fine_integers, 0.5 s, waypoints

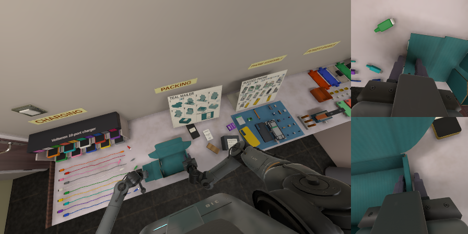R 225 -117 877, 62 -8 -78, -4 -100 6, 24. L 212 230 864, -1 -8 -100, -4 -100 8, 32. Base. Head -20 69. Camera 213 -19 1848, 34 -12 -93, -34 -94 0
22532,-11709,87697,28981,-290,10068,2429,21205,23034,86408,30654,-598,-77,3164,0,0,0,-3503,12000

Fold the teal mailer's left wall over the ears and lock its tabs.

22431,-11775,86990,28781,-307,10443,2429,21418,21763,87507,30491,-771,-15,3046,-2,-30,0,-3509,11999
